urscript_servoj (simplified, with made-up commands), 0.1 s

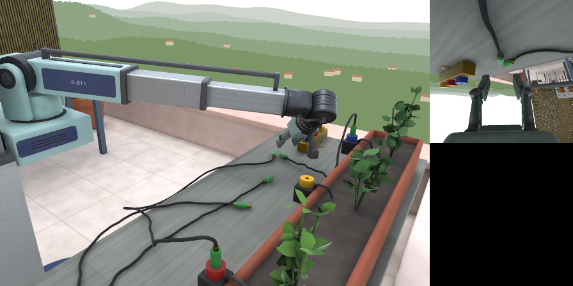R joints 61 86 199 187 40 -105 68, 544 -613 69, 40 57 -72, -82 57 0, 46. Torso joints 602. Base. Camera -373 -1021 477, 73 56 -39, 61 -79 1
servoj([1.0720, 1.5017, 0.199, 0.187, 0.6957, -1.8337, 1.1817])
rq_move(132)
set_torso([0.602])
set_base([0.000, 0.000, 0.0000])

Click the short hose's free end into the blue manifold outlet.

servoj([1.0725, 1.4970, 0.200, 0.188, 0.6963, -1.8331, 1.1793])
